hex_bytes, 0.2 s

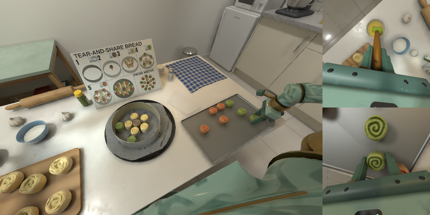R 487 524 344, -16 98 9, 53 1 85, 42. L -679 249 91, -24 96 14, 45 -2 89, 19. Base. Head -23 51. Camera 549, 0 78 63, 100 0 0

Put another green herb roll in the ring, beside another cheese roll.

8058027FE800800800A43800800800800800800E97800800800800800
